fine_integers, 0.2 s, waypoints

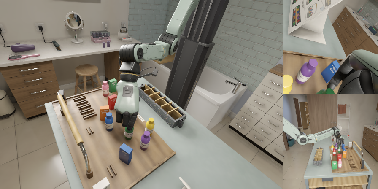R 720 273 99, 0 0 -100, 67 74 0, 7, tips 20 38 148, 21 75 150, 8 53 83, -14 49 74. Base. Camera 966 550 527, -57 -55 -61, -75 65 12
71970,27295,9854,-11244,-29327,-28,679,1977,3808,14827,2081,7521,14977,782,5272,8272,-1364,4851,7380,0,0,0

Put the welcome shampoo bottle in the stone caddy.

71917,27268,10139,-11244,-29326,-27,0,2055,4661,14590,2178,6735,14735,782,5273,7873,-1364,4951,7084,0,-1,3
